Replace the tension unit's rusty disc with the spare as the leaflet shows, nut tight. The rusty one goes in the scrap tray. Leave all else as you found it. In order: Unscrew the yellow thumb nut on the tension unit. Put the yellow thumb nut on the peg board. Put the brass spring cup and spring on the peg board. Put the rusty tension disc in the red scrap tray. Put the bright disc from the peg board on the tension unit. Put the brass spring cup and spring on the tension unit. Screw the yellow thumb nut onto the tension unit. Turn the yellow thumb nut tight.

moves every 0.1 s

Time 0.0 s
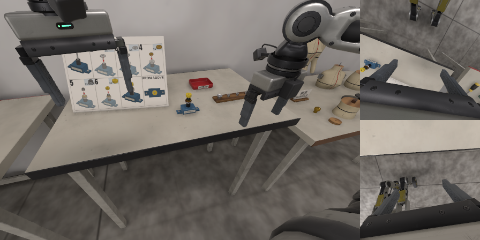C540 R555561329500600500591500541110e615515290 L461535314500600500409500459110e410498266 E476540

hold
B500500496
B500500486
B500500471
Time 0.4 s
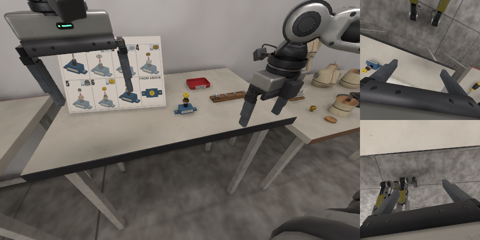C541 R554561325500600500592500539110e613514286 L460534311500600500408501461110e408498263 E476540

R501500500 L501500500 B500500457
B500500446
R501500499 L501500500 B500500438
B500500432
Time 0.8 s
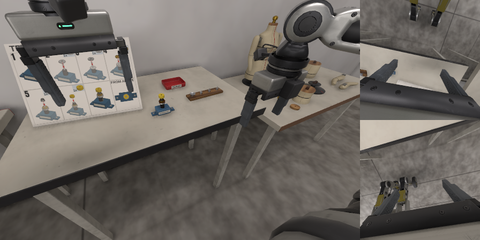C540 R556561325500600500591500542110e616515286 L462534309500600500409500459110e411498261 E476540

B500500428
B500500428
B500500431
B500500437
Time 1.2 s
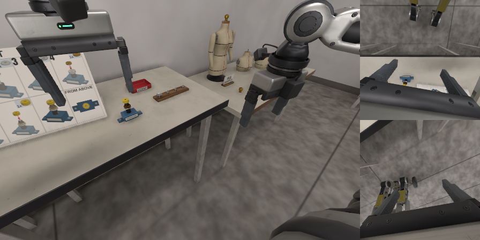C540 R555557324500600500592500539110e613512287 L461531312500600500408500461110e408494263 E476540

B500500445
R500500500 B500500456
B500500469
B500500483
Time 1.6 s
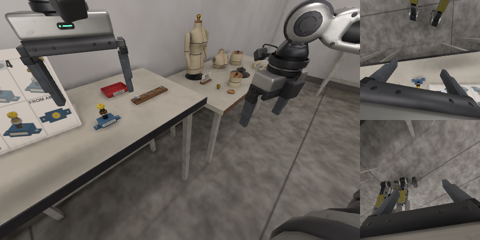C540 R552559325499600500591501542110e613514287 L459533309500600500409500458110e408496261 E476540

R499500501 L499500500 B502500492
B507500488
B515500475
B523499461
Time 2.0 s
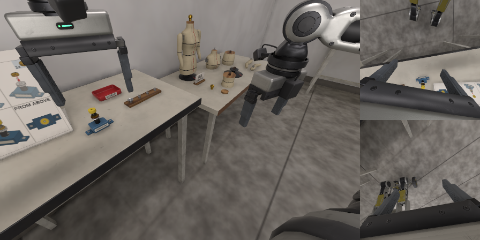C540 R556564324500600500592500540110e615518285 L462538311500600501408501460110e410501261 E476540

B531498449
R501500500 B536498440
L501500501 B540498433
B542497429
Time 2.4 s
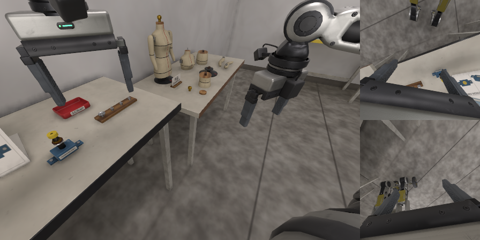C540 R558561328500600500592500539110e616516288 L464535316500600500408500462110e411498264 E476540

B543497427
R501501500 B542497429
L500500500 B539498435
B534498443
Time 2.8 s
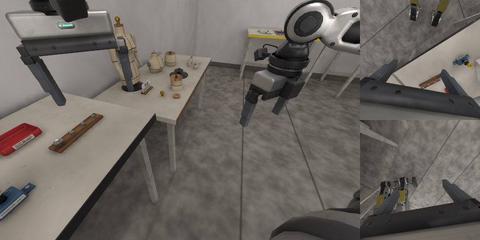C540 R561561326499600500592501538110e620516286 L467534314500600500408500462110e414498264 E476540

B528499452
R500500499 B521499463
B513500477
R499499500 L499500499 B505500491
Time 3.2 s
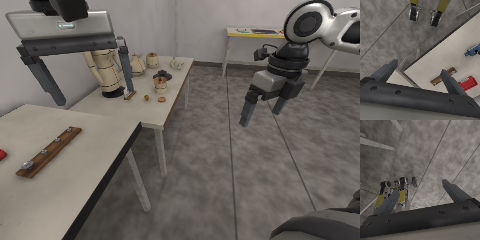C541 R550561327500600500591501541110e610515288 L456534313500600500409500460110e405497265 E476540

hold
hold
hold
L500500500
hold
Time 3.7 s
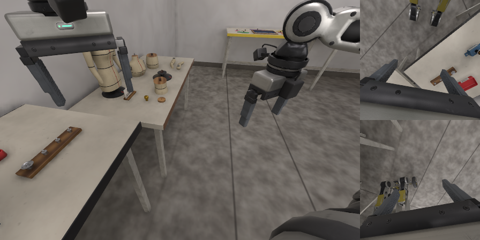C540 R557562323500600500592500540110e617516283 L463535309500600500408500460110e411499261 E476540

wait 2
E507499
E528498
E559496
E592494
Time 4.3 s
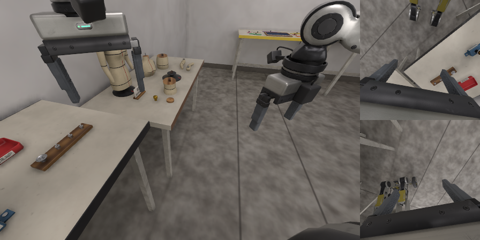C539 R560562322500600500594500534110e617516278 L465536314500600500406500466110e411499270 E482540

E619492
E636490
E641490
E632490
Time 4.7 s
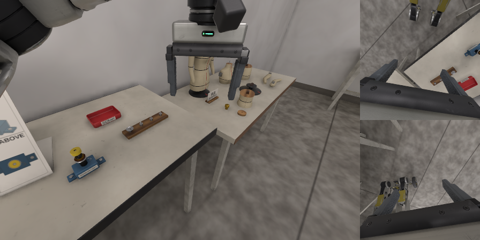C538 R601567280500600500599500486110e631521214 L514541317500600500401500514110e445504303 E513538

E612492
E581494
hold
hold
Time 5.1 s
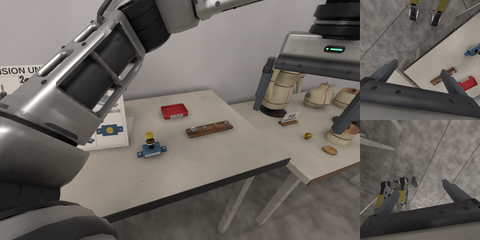C536 R611567230500600500582500442110e607520159 L550540303501600500418500558110e483503323 E537536

hold
hold
hold
hold
hold
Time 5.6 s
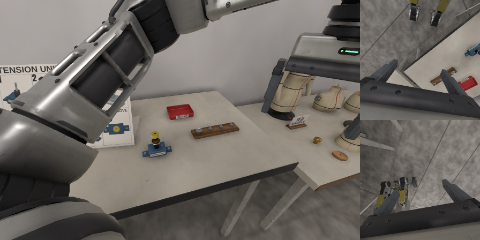C536 R611567226500600500579500439110e604520154 L553540301501600500421500561110e486503324 E538536

L495502502500500500460
L489504505500499500460
L480507510500499500460
L471510515500499501461
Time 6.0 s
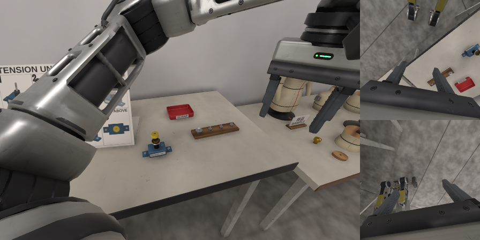C536 R611567226500600500579500439110e604520154 L546542304501600500420500560053e481505327 E538536

L463513519500498501500
L458514521500498500500
L455515521500498500500
L455515521500498501500e452512509
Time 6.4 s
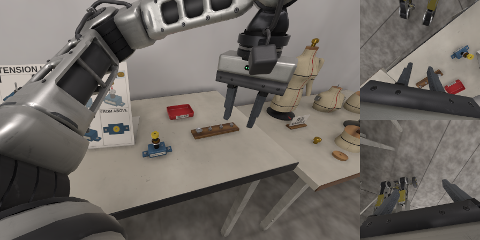C536 R611567226500600500579500439110e605520154 L527549313501600500418500558038e463511333 E538536

L456515522500498501500e451512505
L456515522500497500500
L455515522
L455515521500498501500
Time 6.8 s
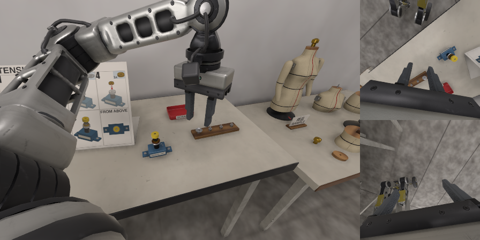C536 R611567226500600500579500439110e605520154 L508556323501600500416501555038e441518334 E538536

L456515521500497501500
L456515522
L456515522500498501500
L457516521500498501500
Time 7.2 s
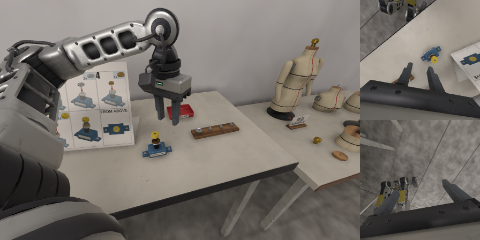C536 R611567226500600500579500439110e605520154 L488563332500600500414500552038e421526328 E538536

L463518518500498500500
L471519514500498500500
L483517508
L493513503
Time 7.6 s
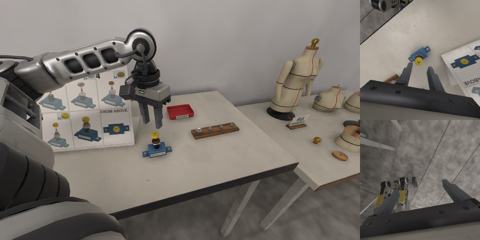C536 R611567226500600500579500439110e605520154 L478570337500600500413501550038e409532321 E538536

L498506501
hold
hold
L502505500
